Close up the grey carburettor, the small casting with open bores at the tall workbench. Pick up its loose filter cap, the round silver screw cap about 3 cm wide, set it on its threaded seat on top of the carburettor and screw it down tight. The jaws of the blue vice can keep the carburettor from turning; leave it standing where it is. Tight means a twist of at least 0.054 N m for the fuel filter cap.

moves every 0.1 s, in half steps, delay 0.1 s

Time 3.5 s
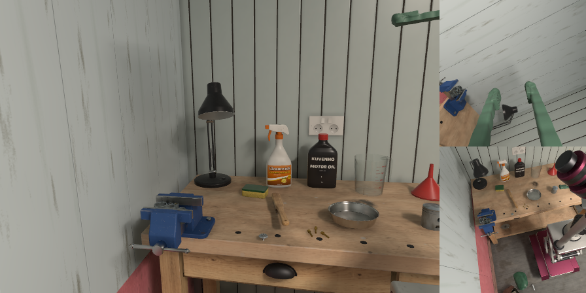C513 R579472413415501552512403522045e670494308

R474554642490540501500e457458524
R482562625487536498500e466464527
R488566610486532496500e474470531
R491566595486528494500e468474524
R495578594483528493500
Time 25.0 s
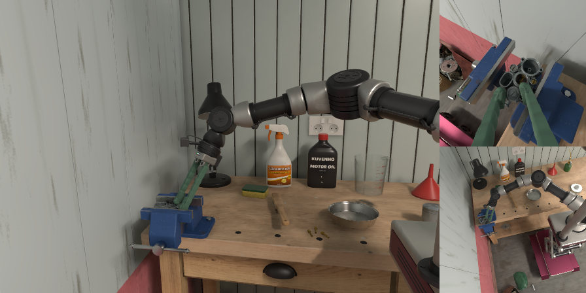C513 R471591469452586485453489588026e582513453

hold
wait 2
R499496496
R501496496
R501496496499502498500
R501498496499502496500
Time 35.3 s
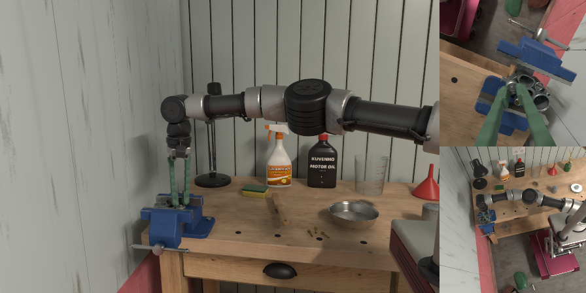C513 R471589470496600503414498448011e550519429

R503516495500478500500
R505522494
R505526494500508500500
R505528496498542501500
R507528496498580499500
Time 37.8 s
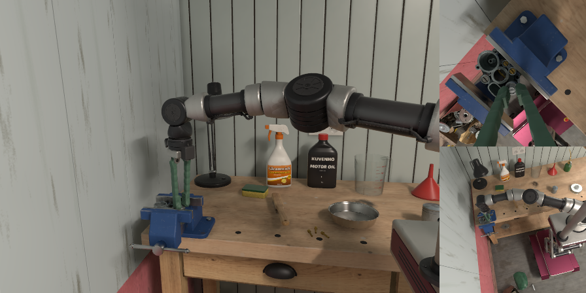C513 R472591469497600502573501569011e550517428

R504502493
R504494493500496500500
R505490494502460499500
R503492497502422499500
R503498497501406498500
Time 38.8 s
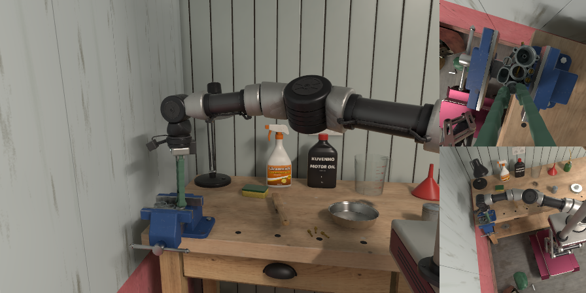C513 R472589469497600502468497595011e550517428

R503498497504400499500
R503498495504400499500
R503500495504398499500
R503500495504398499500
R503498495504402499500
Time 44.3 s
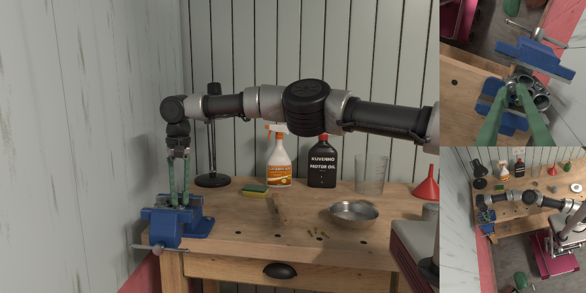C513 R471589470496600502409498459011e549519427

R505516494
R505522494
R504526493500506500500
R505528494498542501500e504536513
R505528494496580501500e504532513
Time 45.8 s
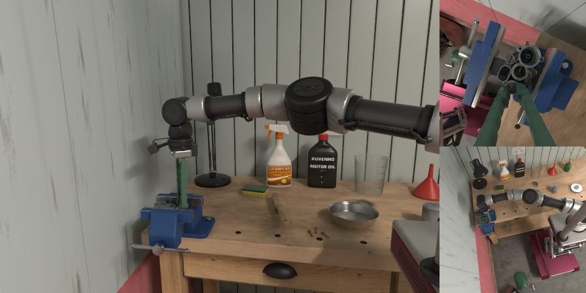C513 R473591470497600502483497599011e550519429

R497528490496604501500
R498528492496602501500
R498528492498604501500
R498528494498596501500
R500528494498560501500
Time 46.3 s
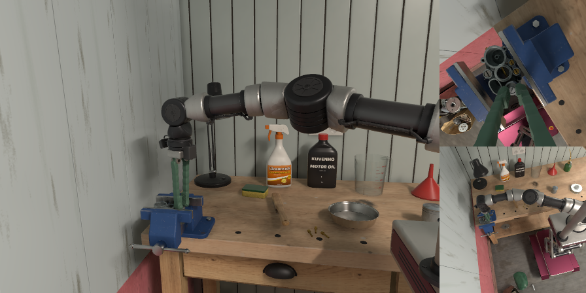C513 R472591469497600502563500578011e550517428

hold
R503528495499506498500
hold
hold
R503520495
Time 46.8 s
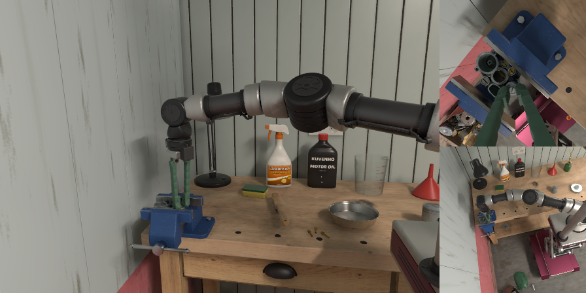C513 R472591469497600503576501565011e550516428

R504510493
R504502493
R504494493498494501500
R505492494500458500500
R503492497502422499500
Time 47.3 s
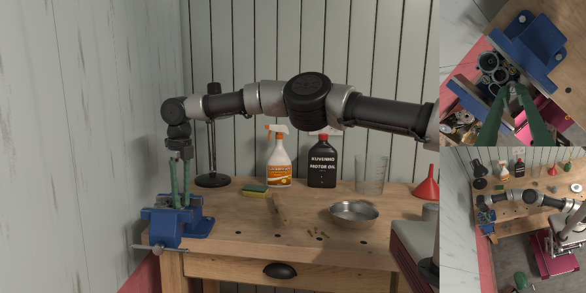C513 R472590469497600502566501575011e550516428

R503496497504404499500
R503500497504400499500e500528508
R505498496504400499500
R505500496504400499500
R503498497504400499500
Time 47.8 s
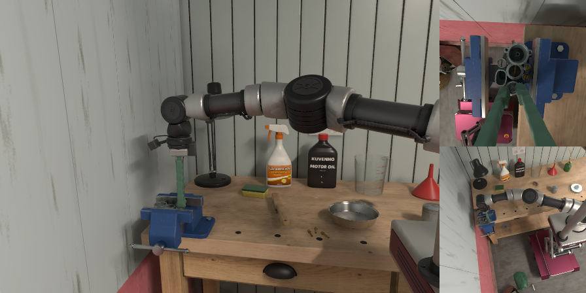C513 R472589469497600502489498599011e550517428

R503500497504400499500
R503500497504398499500
R503500497504398499500
R501498496504400499500
R501498496504402499500
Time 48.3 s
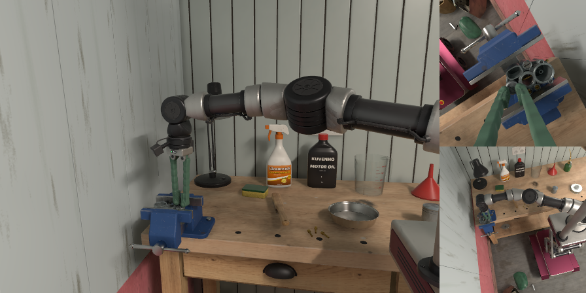C513 R471589470496600502409496540011e550518428

R502500493504400499500
R502500493504398499500
R503498495504400499500
R502500493504408499500e499526504
R504508493502442499500
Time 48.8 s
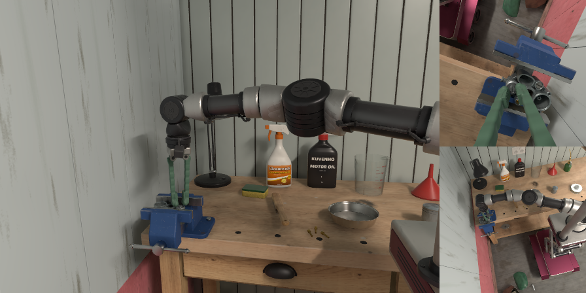C513 R471589470496600502413498451011e549520427

R506518494500480500500
R505522494
R505526494500508500500
R505528494500542500500
R505528494498580501500
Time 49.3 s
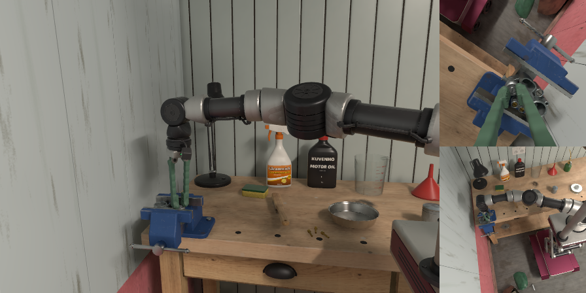C513 R471591470496600503411498454011e549520428

R506528494496600501500
R506528494494602500500
R506528492494604500500
R504528493496604501500
R503528491496602501500e505526511
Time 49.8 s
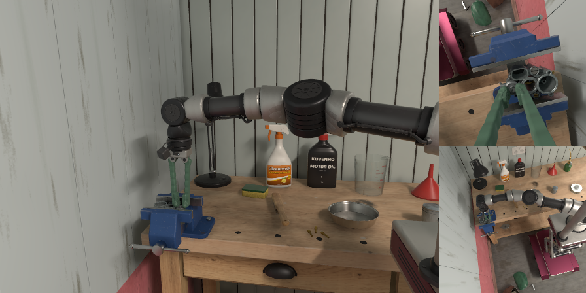C513 R472591470497600503407496535010e549520428

R503528491496602501500e503528511
R503528489496602501500e503524511
R500528487496604501500
R500528487496604501500
R498528488496604501500
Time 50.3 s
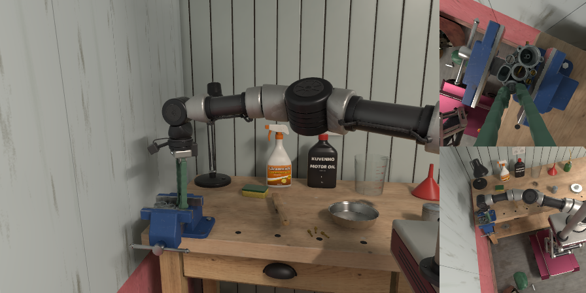C513 R472591470497600502474497597010e550519429

R497528490496604501500
R497528490496604501500
R498528492498602501500
R498528492498596501500
R498528494498562499500e499538502
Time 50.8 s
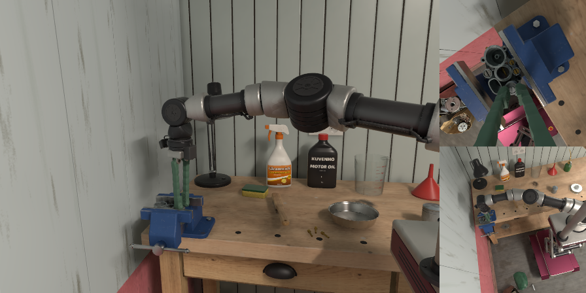C513 R472591469497600502563500578011e550517428

R501528496498524499500e497542505
Re499534504
hold
hold
R502520493
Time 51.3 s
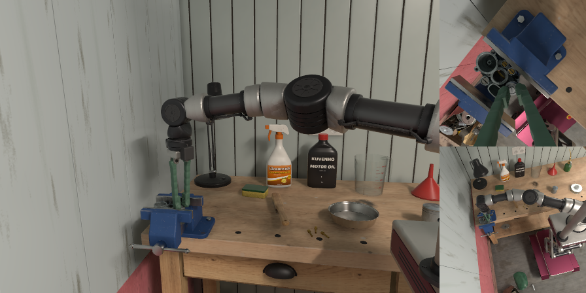C513 R472591469497600502576501565011e549517428

R504510493
R504502493
R504494493500494500500
R503490495502458499500
R501492498502422499500
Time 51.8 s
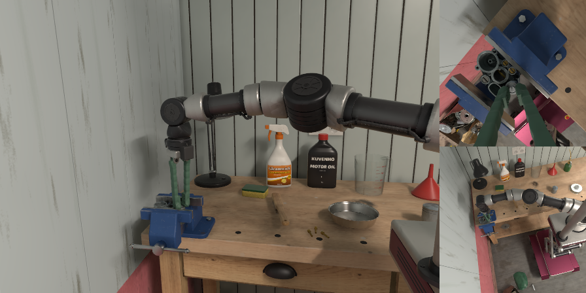C513 R472590469497600502566500575011e550516428

R503498497502406499500
R505498496504400499500
R505498496504400499500
R503498497504400499500
R503500495504400499500
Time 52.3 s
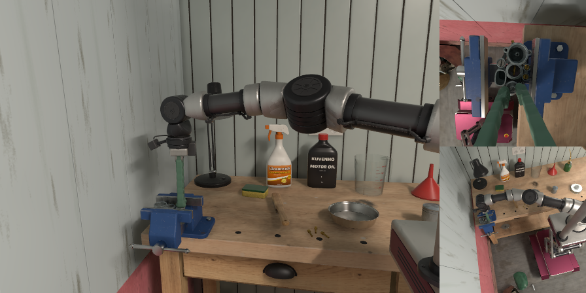C513 R472589469497600502490498599011e549517427

R503500497504398499500
R503498497504400499500e502528508
R503500495504402499500
R505502494504400499500
R503498495504398499500
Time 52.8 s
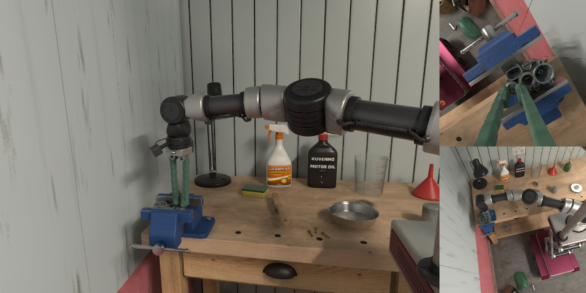C513 R471590470497600503413496550011e550519428

R501496496504398499500
R500500494502400499500
R503500495504400499500
R505500494504406499500
R505506494502440499500
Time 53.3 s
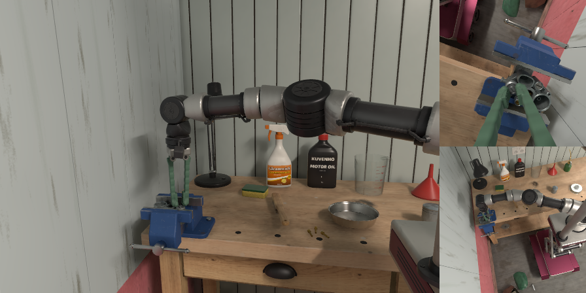C513 R471589470496600502409498459011e549519428

R502518493
R503524495
R505526494500508500500
R505528494500542500500
R506528494498580499500
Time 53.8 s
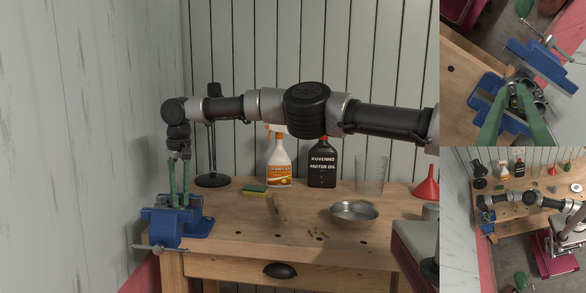C513 R471591470496600503414498448010e549521427

R506528494496598499500
R506528492496602501500e507530515
R506528492496604501500e511528515
R505528490494604502500
R503528491496602501500
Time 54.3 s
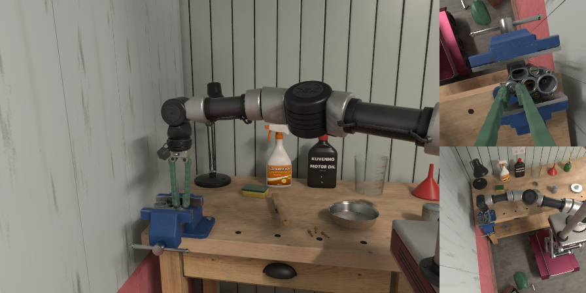C513 R472591470496600503407496536010e549520428

R503528489496602501500
R502528487496602501500
R500528487496604501500
R498528488496602501500
R498528488496602501500
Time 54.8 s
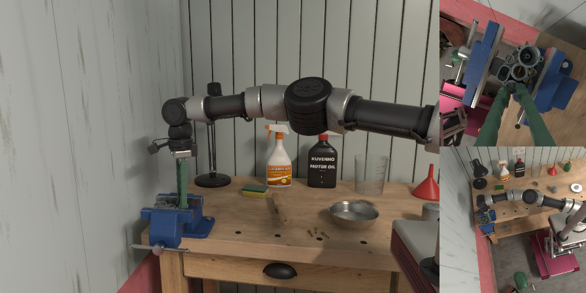C513 R473591470497600503474497597010e550518428

R497528490496604501500
R497528490496604501500
R496528493498604501500e504530505
R498528492498596501500e500532508
R498528494498562501500
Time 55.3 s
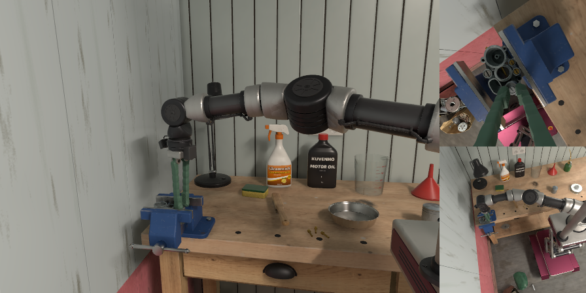C513 R472591469497600502563500578011e549517428

hold
hold
hold
R502520493
R504510493
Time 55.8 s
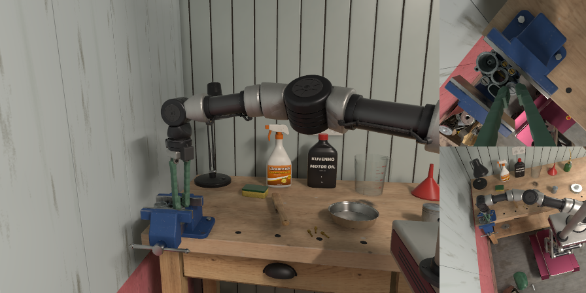C513 R472591469497600502576501566011e550517428

R504502493
R504494493500496500500
R503490495500460500500
R503492497502422499500
R503498497504406499500
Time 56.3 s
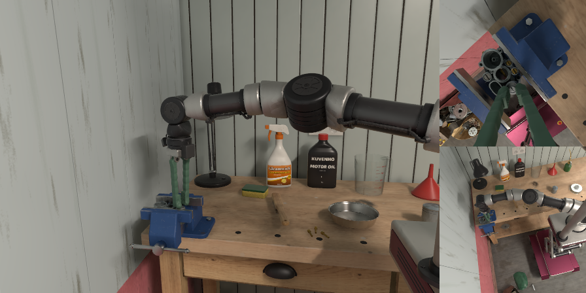C513 R472590469497600502560500580011e550516428

R503498497504402499500
R505498496504398499500
R503500497504400499500
R503498497504398499500
R503500495504400499500
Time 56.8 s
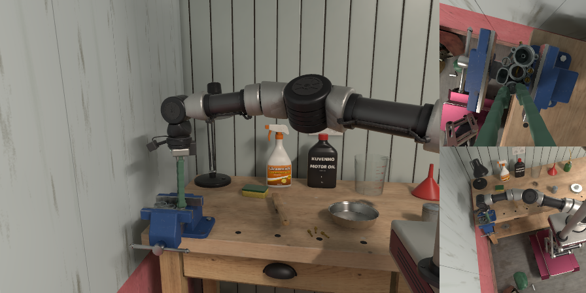C513 R472590469497600502462497593011e550517428

R503498495504398499500
R503500497504400499500
R501500498504400499500
R503500495504400499500
R502500493503400497500
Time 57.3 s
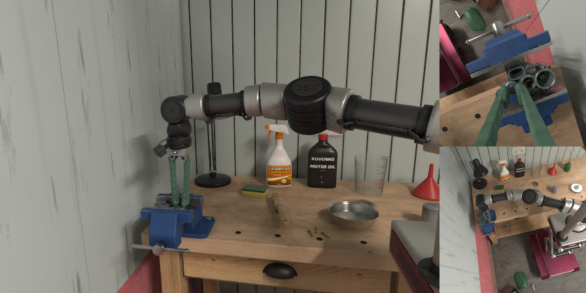C513 R471589470496600502405496532011e550518428

R503498495504400499500e493532504
R501500491504398499500
R505502494504408499500
R504508493502442499500
R502516493500478500500
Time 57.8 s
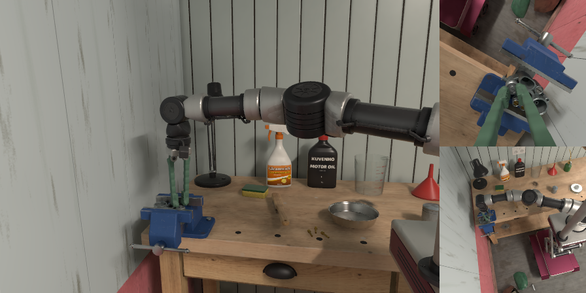C513 R471590470496600502415498447011e549520428

R505522494
R505528494500508500500
R505528496500544500500
R507528496498580501500
R506528494496596499500
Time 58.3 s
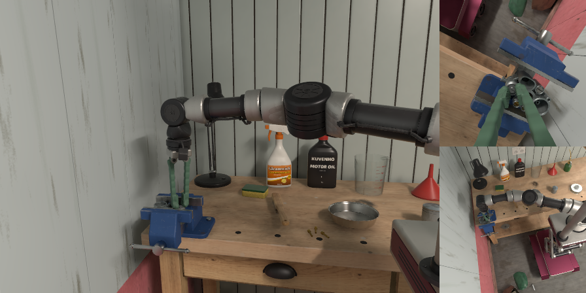C513 R471591470496600503405497470010e550520429

R506528494496604499500
R506528492496602501500
R505528490496602501500
R505528490496604501500
R503528491496604499500e504532505
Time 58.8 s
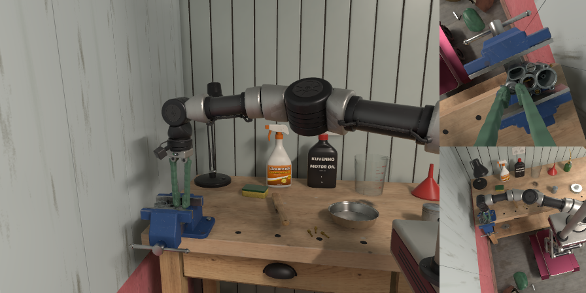C513 R472591470496600503420495560010e550518428

R503528489496602501500e499534509
R501528489496604501500e499530504
R501528489496604501500
R501528489496604501500
R499528490496602501500
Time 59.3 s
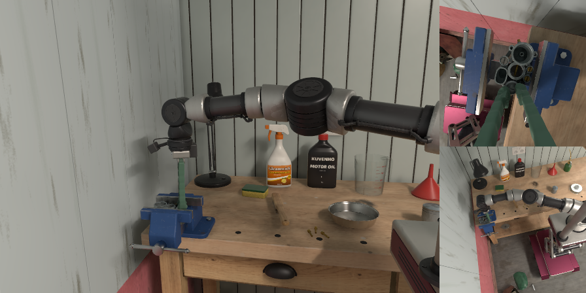C513 R472591469497600502503498600010e550518429

R499528490496602501500
R498528492496604501500
R498528492496596501500
R500528494498562499500
R500528494499524498500
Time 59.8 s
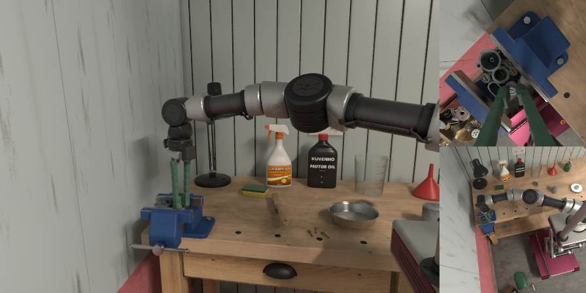C513 R472591469496600502573501569011e550517428

hold
hold
R502520493
R504510493
R504502493
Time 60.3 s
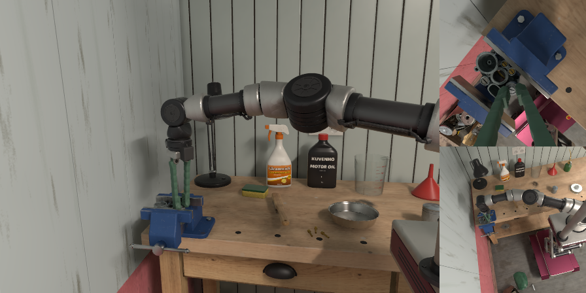C513 R472591469497600502576501565011e549517427

R504494493500494500500
R503492495500460500500
R501492498502422499500
R503498497504404499500
R505498496504402499500e503524511
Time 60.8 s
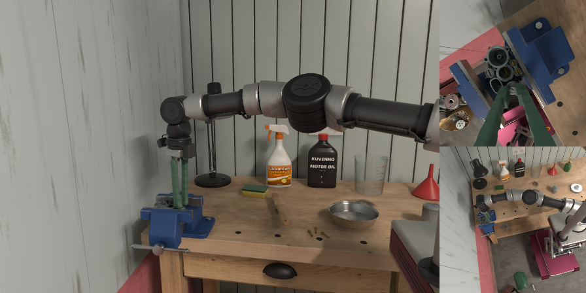C513 R472590469497600502544500590011e549516427

R506496498504400499500
R504500499504400499500
R503500497504398499500
R503500495504400499500
R503498495504400499500
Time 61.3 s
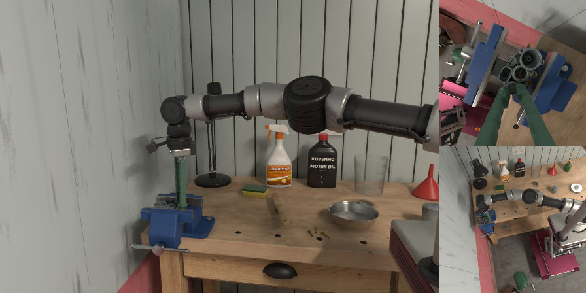C513 R472590470497600502453496588011e550517428

R503500495504400499500
R503500495504400499500
R503498497504400499500
R503498495504398499500
R502500493504398499500
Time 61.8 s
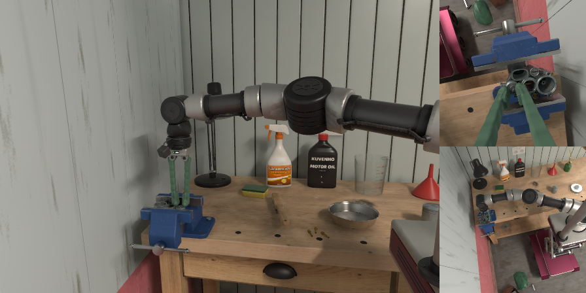C513 R471589470496600503401496514011e550518428

R502500493504400499500
R503500495504406499500
R503508495502442499500
R503516495500480500500
R502522493e495538504
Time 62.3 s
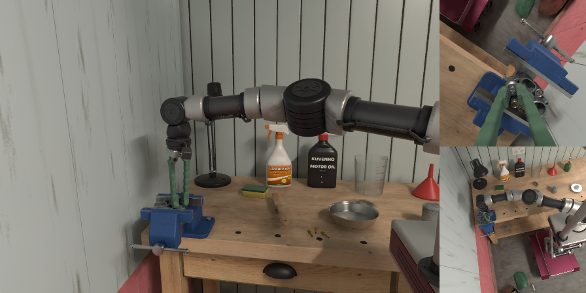C513 R471591470496600502417498444011e550519428

R505526494500508500500
R505528494498542501500
R505528494498580499500
R506528494496598499500
R506528492496602499500
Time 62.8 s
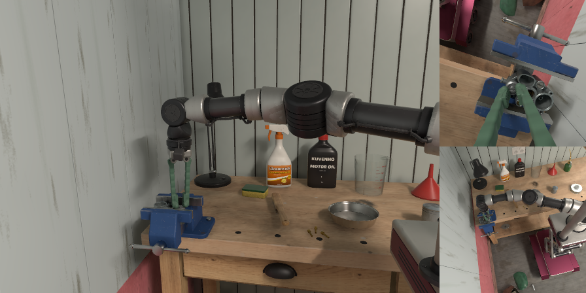C513 R471591470496600503401496489010e549520428

R506528492496602501500
R505528490496604501500
R503528491496602501500e501532510
R503528491496604499500
R501530489496602501500
